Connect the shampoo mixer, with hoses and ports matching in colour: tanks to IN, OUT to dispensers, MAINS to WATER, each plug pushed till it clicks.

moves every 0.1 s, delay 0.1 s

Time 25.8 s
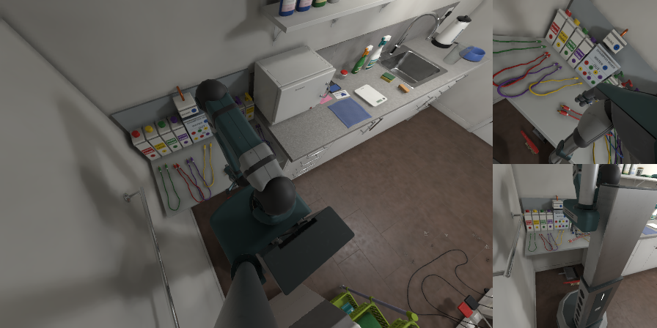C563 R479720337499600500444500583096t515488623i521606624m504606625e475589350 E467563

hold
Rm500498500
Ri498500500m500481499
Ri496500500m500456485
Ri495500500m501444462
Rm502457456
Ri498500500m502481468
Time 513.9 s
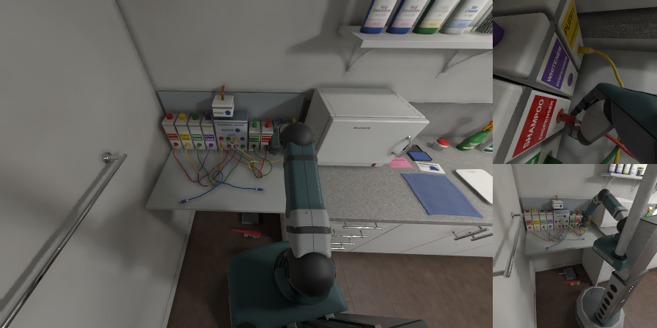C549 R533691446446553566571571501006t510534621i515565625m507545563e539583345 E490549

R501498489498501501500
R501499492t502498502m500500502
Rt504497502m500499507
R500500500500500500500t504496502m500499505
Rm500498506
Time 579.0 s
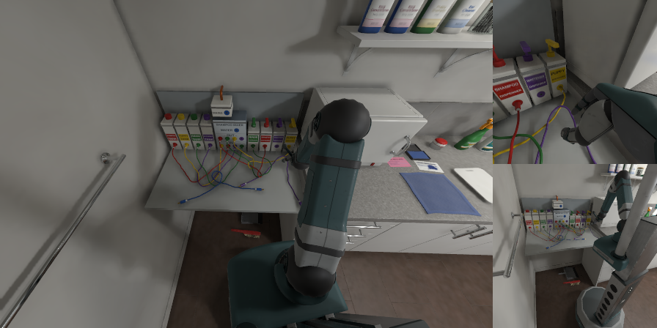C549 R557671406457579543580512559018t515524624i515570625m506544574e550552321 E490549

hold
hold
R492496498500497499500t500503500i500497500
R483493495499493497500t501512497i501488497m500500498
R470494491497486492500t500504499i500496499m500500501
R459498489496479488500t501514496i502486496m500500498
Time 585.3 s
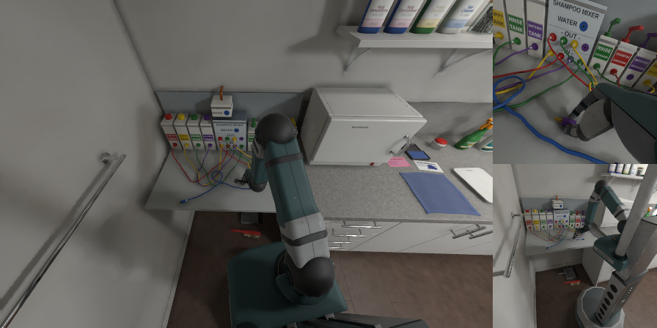C549 R495700388457590513522497597004t512531625i516556626m507545563e519569335 E490549

R500509505506511515500
R500509505506511515500
R501508504506509514500
R501507503505507511500t499511497i502489497
R501506503504504507500t499504499i501496499
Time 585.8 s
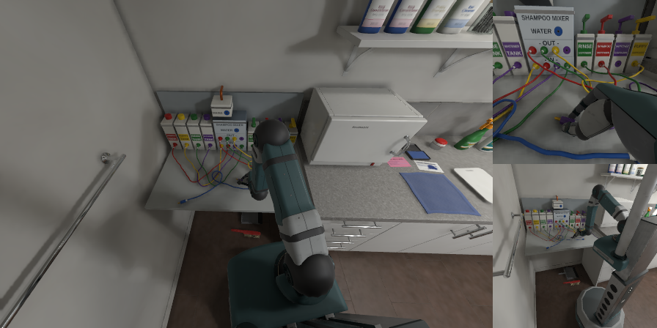C549 R494700390440574530541497591004t518532625i516557626m507545563e518577340 E490549

Rt499499500i500501500
Rt498497500i499503500
Rt498495500i499505500
R501504501t497494499i499509499m500498503
Rt496495499i498510499m500498505
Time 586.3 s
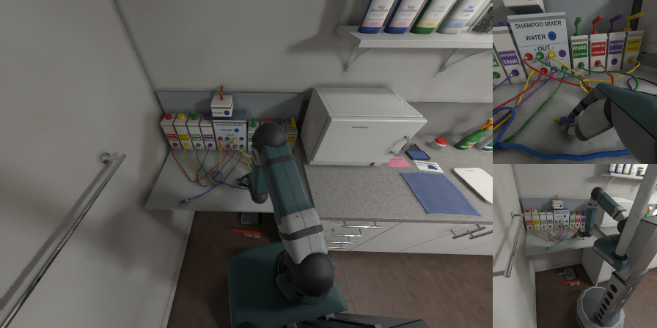C549 R494701390436569535545496589006t519530625i516558626m507545563e518580341 E490549

Rt495495499i498510499m500499507
Rt494496500i498508500
Rt496500500i500502500m500501506
Rt497506499i501495500m500500503
Rt497510498i501490499m500500498
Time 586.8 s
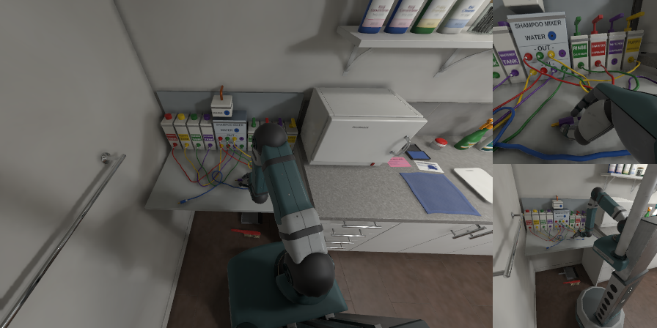C549 R494701390436569535545496589011t519528623i515565624m507543571e518580341 E490549

Rt497511498i501490498
hold
Ri501492498m500500497
Rm500500497
Rm500500497
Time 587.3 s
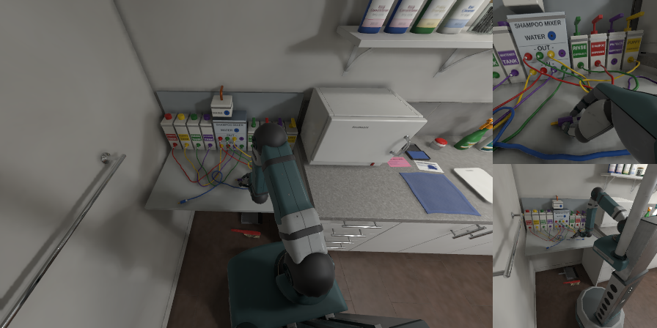C549 R494701390436569535545496589005t518532623i516562624m507543569e518580341 E490549

Rt498508498i501491498m500500497
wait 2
Rt498509498m500501498
R500503501t498512496i501488496
R500503505t500521492i503479491m500501500
R500503510499501500500t500527489i504474488m500501500
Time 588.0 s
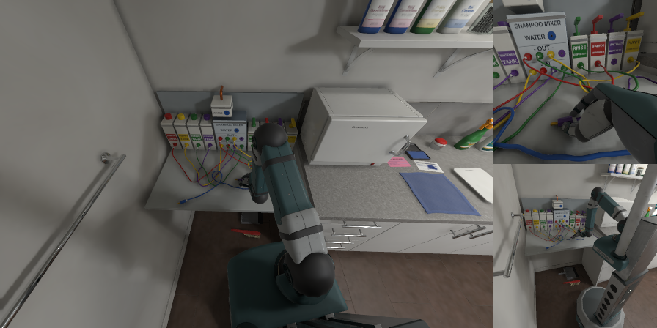C549 R494701391436569535545496589005t518532624i516561625m507544563e518580341 E490549

R501503513
R501502513t500528488
R501502511
R501502509t499522492i502482493
Rt499507498i500494498
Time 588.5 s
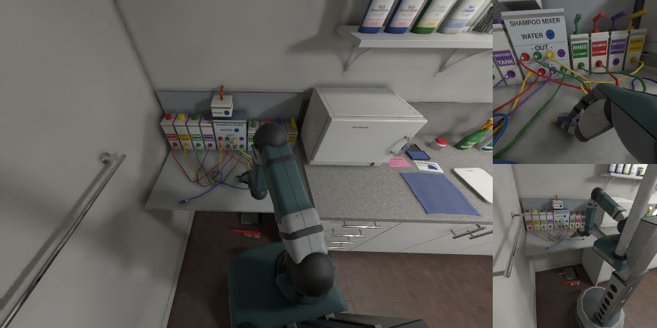C549 R494701396437569535546496589004t520533624i518558624m507545563e518581342 E490549

Rt500499500i500501500
R501500501500500500500
R500500501
R498499502i500499500
R495500503500499500500
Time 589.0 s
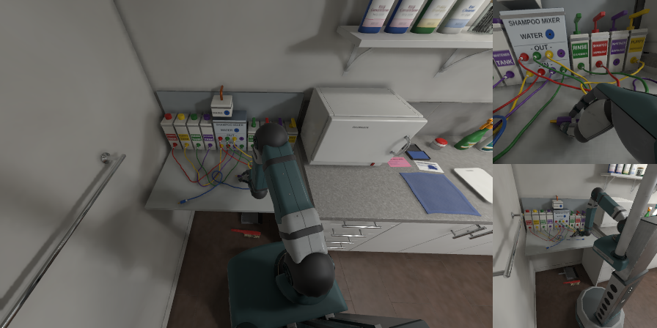C549 R494701396437569535546496589007t521530624i518560624m507545563e519581341 E490549

R496501502
hold
R500502500t499502500i500498499
Rt496509498i499495499m499498510
Rt496517495i500488496m500498507
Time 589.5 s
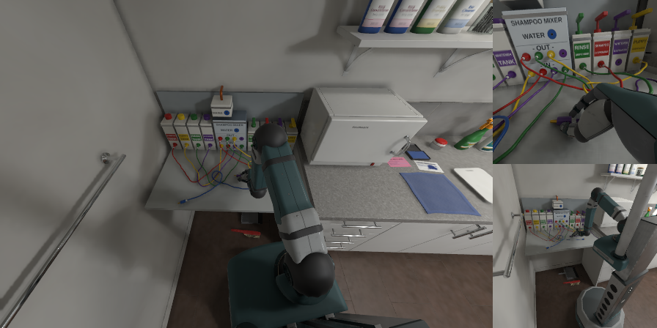C549 R492701397437569535545496589006t520531624i518560624m507544565e518581342 E490549

Rt498525490i502479491m500500502
Rt499525489i503476489m500500497
Rt500525489i504475488
Rt500525489i504474488m500500497
Rm500500497
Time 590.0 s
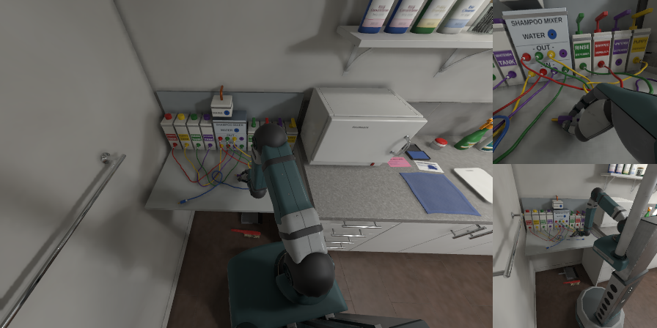C549 R492701397437569535545496589001t519535623i517560624m506543567e518581342 E490549

Ri504475489
Rm500501498
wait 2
R501501499
R501499499
R501491499
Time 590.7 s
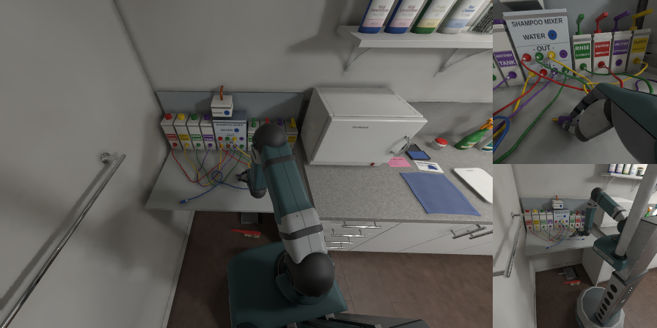C549 R492701397437569535545496589002t519535623i516559624m507545563e518581341 E490549

R501480499499501501500t499522491i504477490m500500499
R501465503496504505500t499515495i503484494
R501457508492509510500t498509497i501490496m500501499
R501461512488513516500t499511497i500488496
R501471514485517519500t499510497i501490497
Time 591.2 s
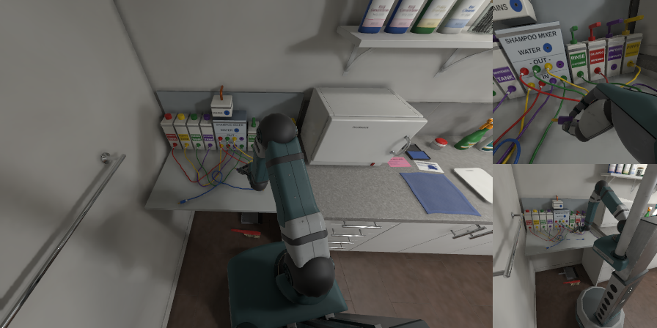C549 R493686399433565535552508585004t518533624i516560624m507545562e520569335 E490549

R501479516484519519500t500514495i502487495
R502483517484520519500t500517494i502484494
R502487517485520518500t501520492i503481492
R501490518485521518500t501523491i504479491
R501492519485522517500t502525489i505477489
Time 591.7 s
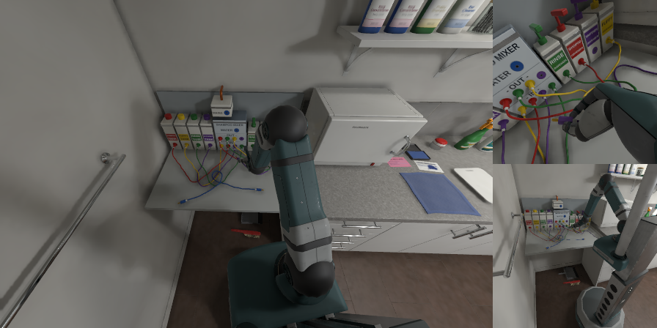C549 R493676408426552543567549556003t518534624i516559624m507546562e523559327 E490549

R501493520485523516500t502526489i505475488
R501494522485523516500t502527489i505474488
R500496523485524515500
R499498527486524514500
R499499531487524512500
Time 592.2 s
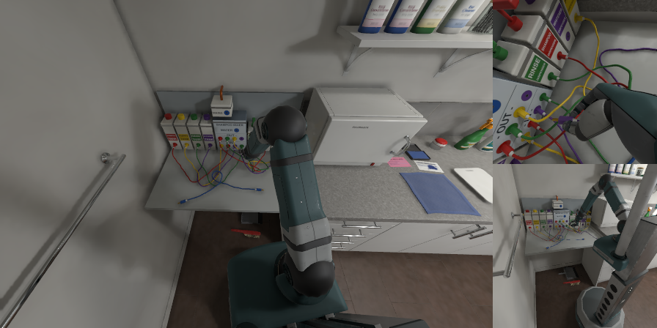C549 R493673419434545560562577510002t518535624i516559624m507546562e523560328 E490549

R499502539488522510500
R499505543491518508500
R499507538495511504500
R500507528
R501504514500501500500t501524490i504476489
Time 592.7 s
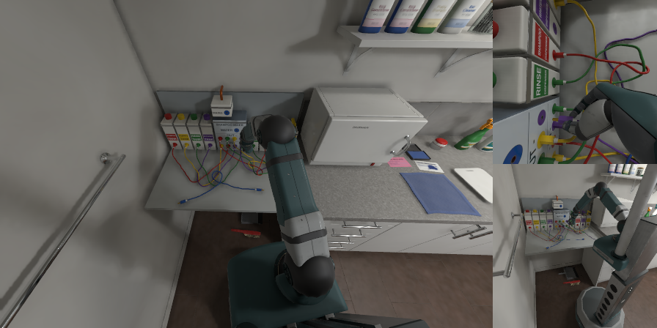C550 R492675438448548570550584480002t518535624i516559624m507546562e521571336 E490549

R501501505t500516494i503483493
Rt500510497i502488496
Ri500488496
hold
hold
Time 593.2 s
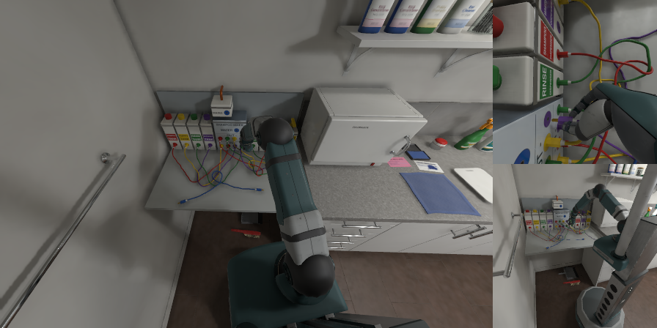C549 R492676441448548571550584480004t518533624i517560625m507546562e521575339 E490549

hold
hold
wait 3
R500499501
hold
R501499501499500500500t501512496i501489496
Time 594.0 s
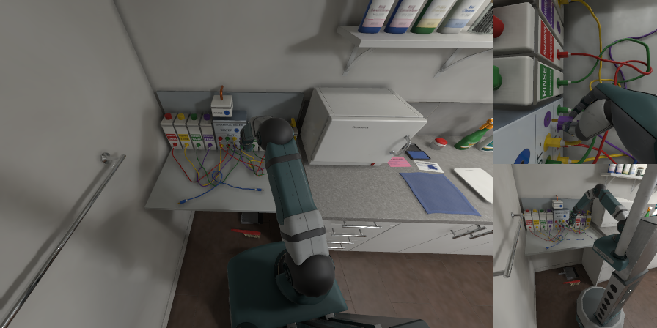C549 R492676441448548571550584480004t518533624i516559625m507546562e521575339 E490549

R501499501
R501499502499500500500
R501499502
R501499502499500500500
hold
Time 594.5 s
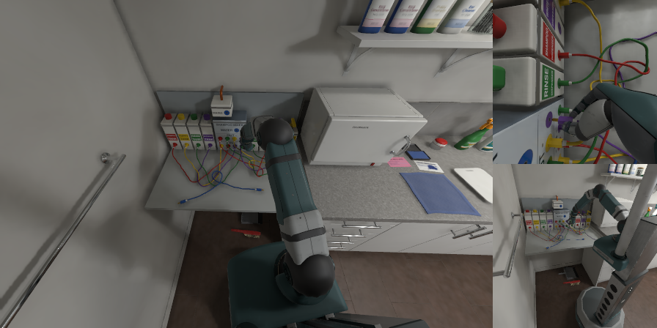C549 R493675442448549570550584479004t518533624i516559624m507546562e521575339 E490549

R500499501
R500499501
R500501502
R499502504
R499503504
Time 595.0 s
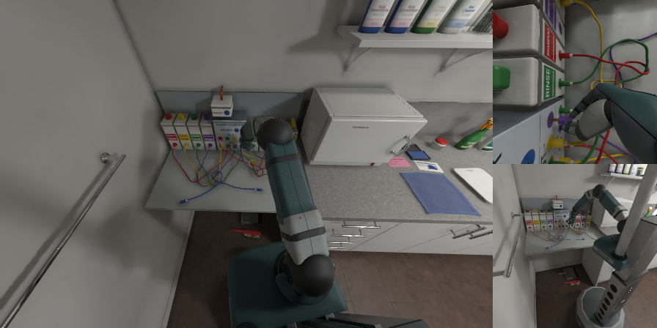C549 R493675443448549570550584478004t518534624i516559624m507546562e521576339 E490549

R499502504
R500501503
R501499504
R501499503
Rt503514496i502487496
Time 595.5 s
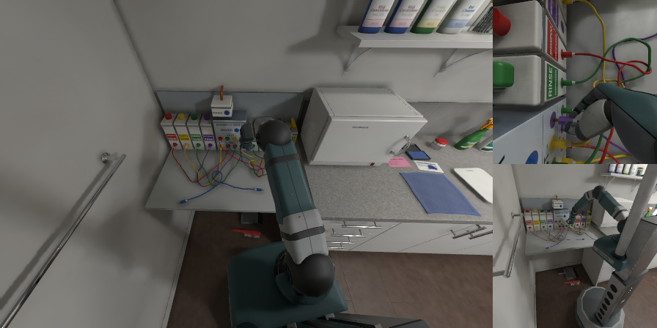C549 R492676444448549570550584478004t517534624i516560625m507546562e521578340 E490549

Rt504516494i503484494
Rt504519493i504481492
Rt504522492i504478491
R500500502t504524490i504475489
Rt503527488i503473487
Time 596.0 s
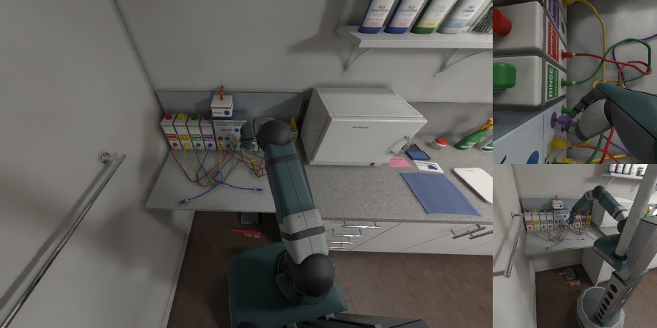C549 R492676444448549570550584478003t518535624i518560625m507546562e521578341 E490549

Rt504527488
R500500502t505532485i507469484m500499501
R500499504t506538479i508463477
R499499507t506539477i508462476
R499499509500501500500t506541477i509460475
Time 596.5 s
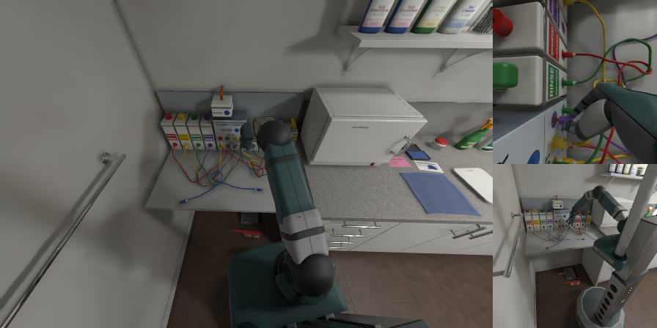C549 R492675445448549570550584478001t518535624i516559624m507545563e521578341 E490549

R499499511
R499499511
R499498513
R499498514t504540476i509459475
R498499514
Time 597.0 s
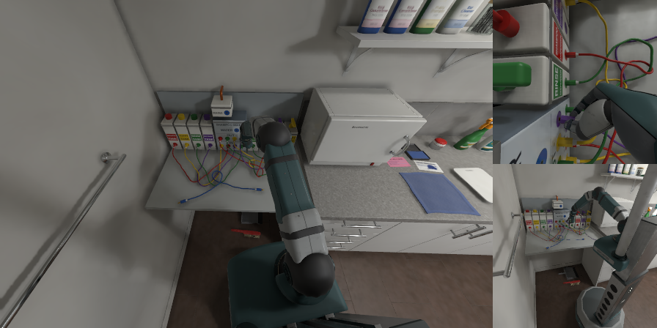C549 R492675448449550570550583477000t516538623i516561625m507545563e520580342 E490549

R497498514
Rt509536478
R496500510
R496502510
R496502509
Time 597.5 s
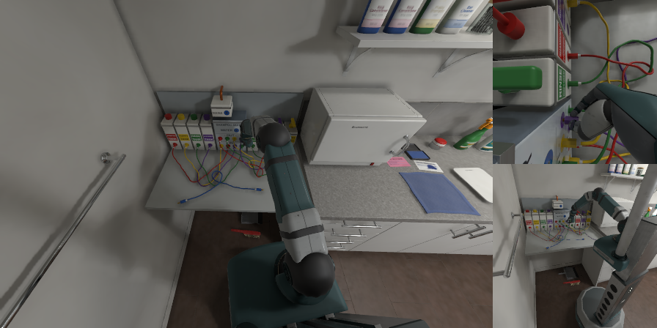C549 R492674450449550570550583477000t508542621i516562625m507545563e520581343 E490549

R496503507
R497504503
R497506498
R497506498
hold
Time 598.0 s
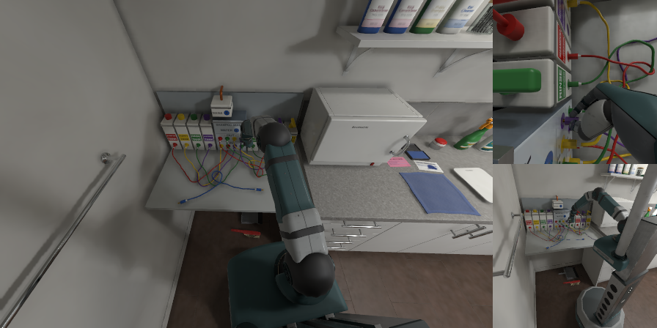C549 R493674448449549571550584477000t509542621i517560625m507545563e521580342 E490549

hold
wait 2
R497502500
R497501501
R497500503
R497500505500500500500
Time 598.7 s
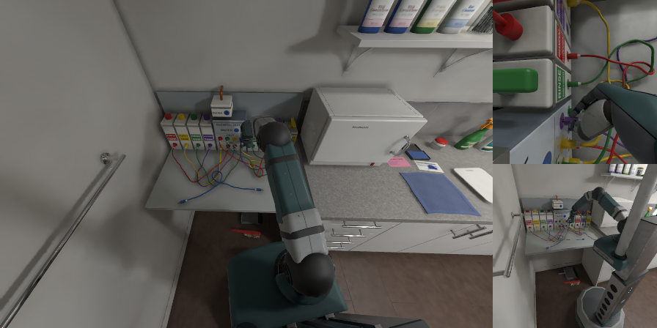C549 R493674448449549570550584477000t509542621i517560625m507545563e521580342 E490549

R496499507
R496499509
R495499511
R495499512
R494498514
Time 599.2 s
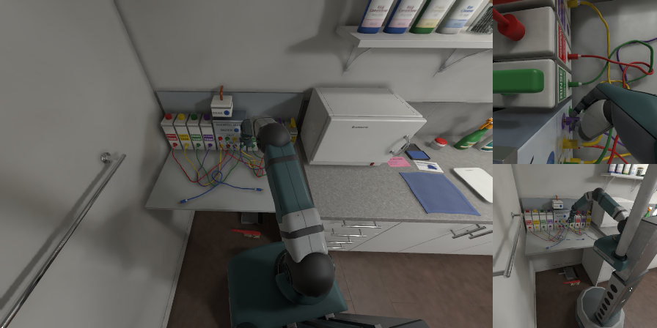C549 R493674450450550570550583476000t507545619i516560625m507545563e520582343 E490549

R493500514t512529483
R493499513
R493500512
R492501512
R492503511
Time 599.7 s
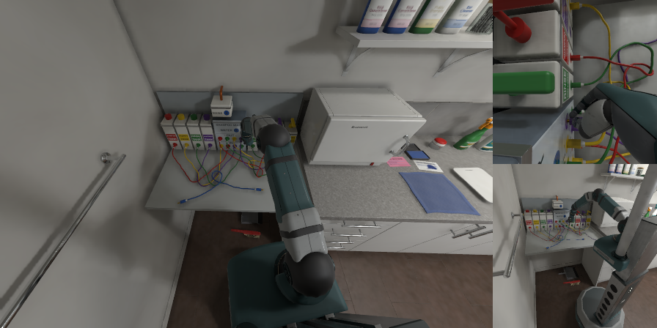C549 R493673452450551570550583475000t507550617i516561625m507545563e520583344 E490549

hold
R493504510
R494505506
R495507502
R495507501
hold
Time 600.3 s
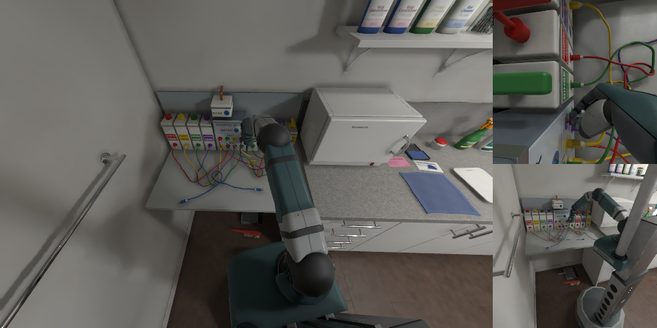C549 R493673451450550570550583477000t507549618i517560625m507545563e521582343 E490549

hold
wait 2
R497503501t512523486i506464478
R499501500500500500500t510508497i503479490m500501503
R499500500t507488504i499500499m500497506
R498500499501500500500t506482505i498508501m500499506
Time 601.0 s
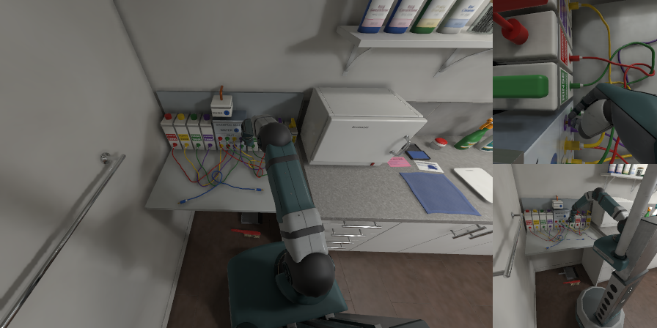C549 R494673450450550571550583476000t508547619i517557624m507545564e521581342 E490549

R496502496504497500500t504482505i497513503
R495504491507494499500i497513503m500500503
R497504488508493498500t501496501m500500502
R499504487508493498500i499503500m500500502
R499504487508494498500i500499500m500500502
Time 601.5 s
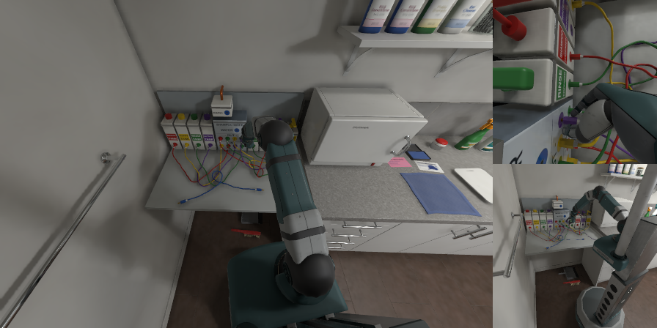C549 R494674447446545571552584486011t515529625i515567626m507543571e522577340 E490549

R498505488507494498500m499500502
R498502493505496499500m499500502
R499501497
hold
hold
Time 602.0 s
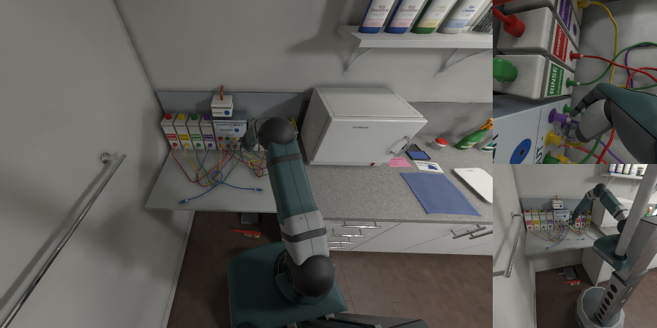C549 R493675442441539571555584499011t515528625i515566626m506543573e522574338 E490549

hold
R500501500
R500503500t500506500i501493500
hold
Rt500506500i501492500
Rt500506499i501494499
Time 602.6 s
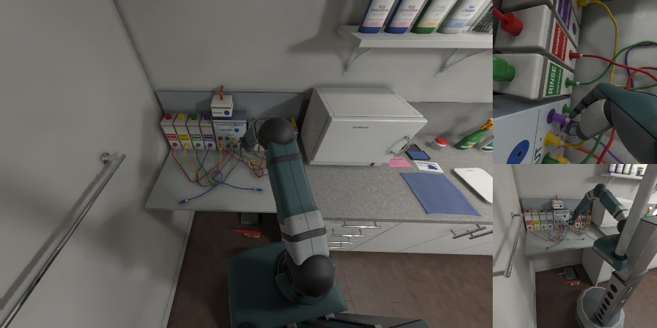C549 R493676442441539571555584499003t515533625i516561626m506543574e521574339 E490549

Rt501506498i501493498
Rt502516495i503484494m500500498
Rt502523490i504476489m501500497
Rt503527488i505473486
Rm500500497
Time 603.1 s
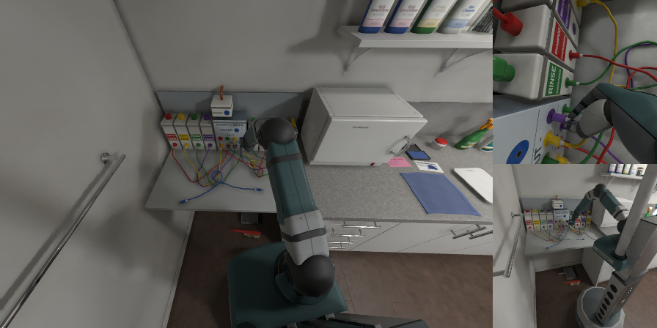C549 R493676442441539571555584499000t516538624i517556625m506543572e521574339 E490549

R500499502t502524489i504475487m500500497
R500498503t503523490i505476489m500500497
R500497505500500500500t502521491i504478490m500500497
R499497507t502520492i504479491m500500497
R499497508t502518493i504480492m500500497
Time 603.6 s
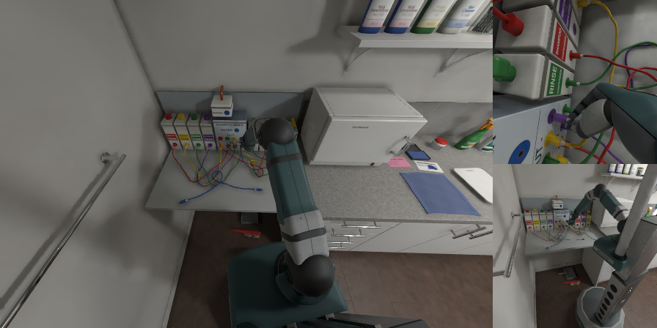C549 R493676443441540570555584498000t515538624i516556625m506544567e521575339 E490549

R499497510t502517494i503481493m500500497
R499497511t502516494i503482493
R499497512t502515495i503483493m500501498
R498496513t503512496i503485494
R498495514t504510497i503486495
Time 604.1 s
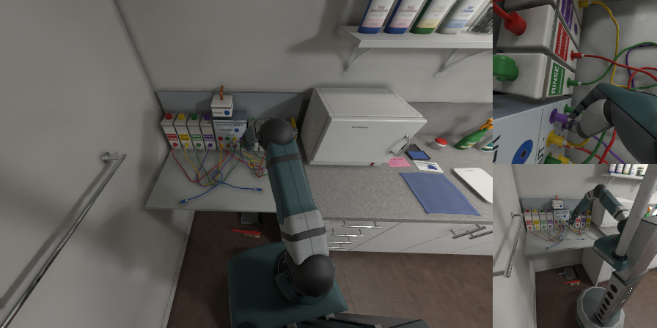C549 R492676444441541570555583498000t512539623i516557626m507544564e521576340 E490549

R498495516
R499496517t504511497i503484495
R498497514
R498495513t504508498i502487496
R497497513t504509497i502485495
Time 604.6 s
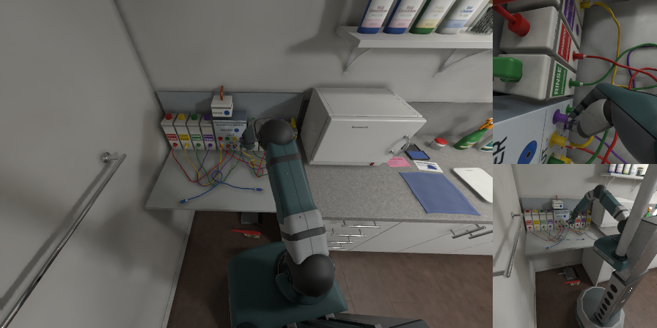C549 R492675446442541570555583497000t512540623i516558626m507545563e521576341 E490549

R497498513t504506498i502487496
Rt504504499i502489497
R498499513t504503499i502491497m500500501
R498498513m500500502
R498498512t503503500i501492498
R499499504t503500500i501496499m500499503
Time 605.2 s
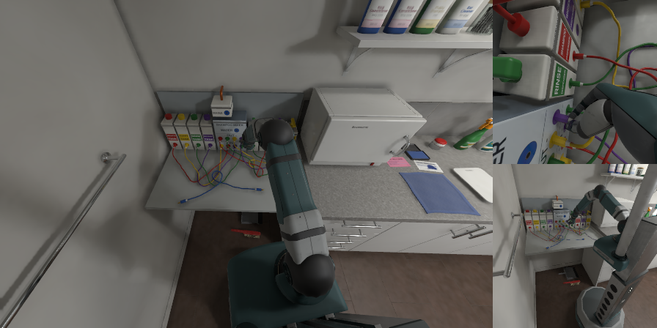C549 R492675446442541570555583497000t512539623i516558626m507545565e521576341 E490549

R500502496t503494500i500502499m500499505
R500503494t502490500i499506499m500499507
R500501495t501491500i499508499
R500499496m500500505
R500500497i500503500
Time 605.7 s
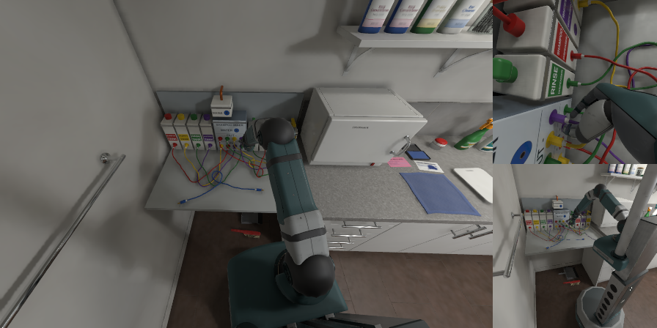C549 R493676443441539571555584499009t515530624i515563625m507543572e522575339 E490549

R500500498
hold
hold
hold
hold
Ri500501500
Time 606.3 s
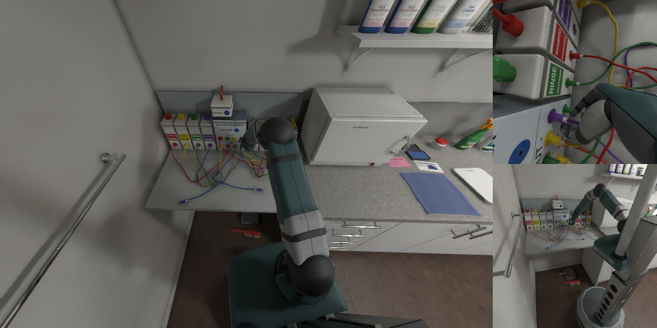C549 R493676442441539571555584499011t515528624i515565625m507543574e522574338 E490549

hold
R504497497
R512492493500501500500
R521487483500500498500
R527484471500496494500
R530485465500489489500
R530489467500481484500
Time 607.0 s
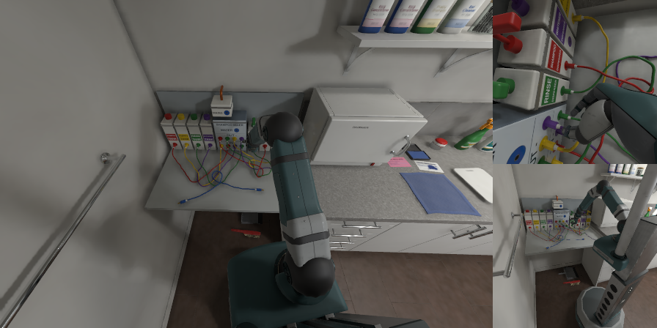C550 R500671435442541570558582500012t515528624i515566625m507543574e525566334 E490549

R528492472499477481500
R526493475498475480500
R525494477498474480500
R524494478498474481500
R523495479498474481500
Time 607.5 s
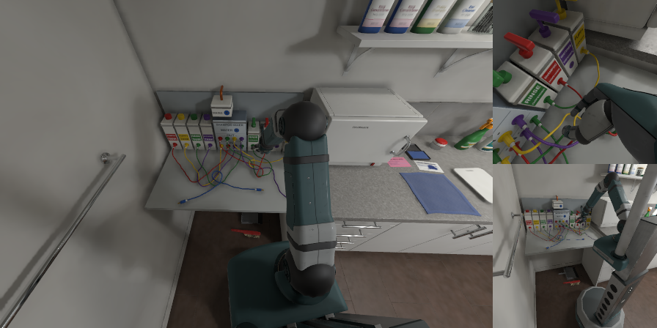C549 R514667420436562545576560526012t515528624i515566625m507543574e533555325 E490549

R522495479498473482500
R521496480497473482500
R521496481497473483500
R520497481496472483500
R520498481496472484500
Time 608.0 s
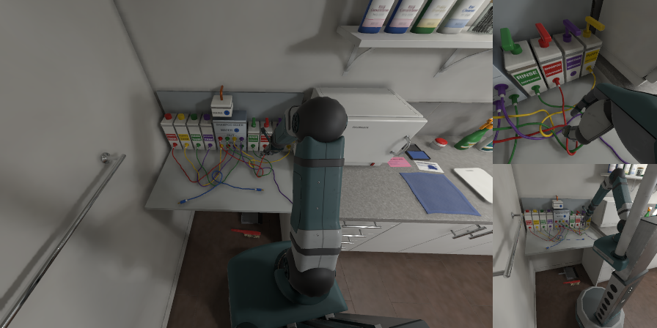C549 R526666408445583513570537561012t515528624i515566625m507543574e538550319 E490549

R519498481496472484500
R519499480496472485500
R519499480496471485500
R520499479495471486500
R520500478495471486500
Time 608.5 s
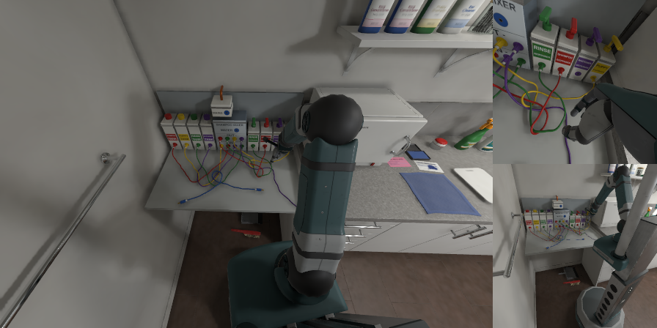C549 R537665397471595485541526588012t515528624i515566625m507543574e541547315 E490549

R520501478495471487500
R522502475495471487500
R525504471495472488500
R525506472496479491500
R521508477497490495500
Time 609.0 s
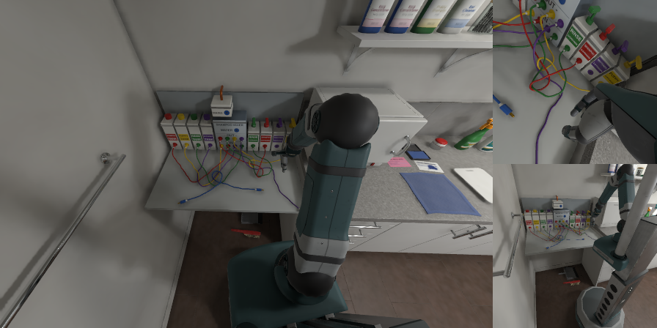C549 R550666383506596472499529596012t515528624i515566625m507543574e544544310 E490549

R514506486
R507503493
R503500498500500500500
R501500500
hold
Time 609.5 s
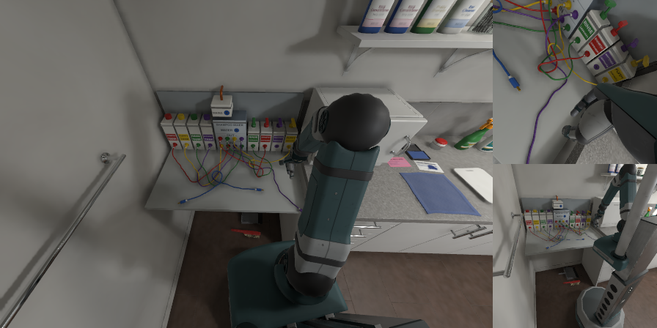C549 R556669377513595470492531595012t515528624i515566625m507543574e546543308 E490549

hold
hold
hold
R500501500
Re501497505
Re501494508
Re502491511
Re502491511
Re502491511
Re502491511
Re502491511
Re502491511
Re502491511
Re502491511
Re502491511
Re502491511
Re502491511
Re502491511
Re502491511
Re502491511
Re502491511
Re502491511
Re502491511
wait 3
R500498500
